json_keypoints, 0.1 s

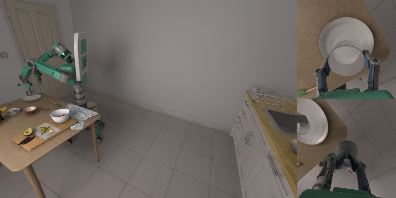R 541 -150 911, 0 0 -100, 0 -100 0, 8. L 581 49 828, -1 0 -100, 43 -90 0, 82. Base. Camera -631 1891 1619, -18 -88 -44, -98 17 6
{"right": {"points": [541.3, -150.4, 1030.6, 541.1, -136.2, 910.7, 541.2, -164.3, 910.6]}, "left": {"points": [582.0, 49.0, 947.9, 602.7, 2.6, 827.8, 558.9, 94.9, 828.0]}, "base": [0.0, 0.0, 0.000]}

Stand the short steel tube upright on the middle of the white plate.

{"right": {"points": [541.1, -150.7, 1031.3, 540.8, -140.3, 911.3, 540.9, -160.6, 911.3]}, "left": {"points": [582.3, 48.9, 919.3, 601.4, 6.9, 799.2, 562.5, 90.7, 799.3]}, "base": [0.0, -0.1, 0.000]}
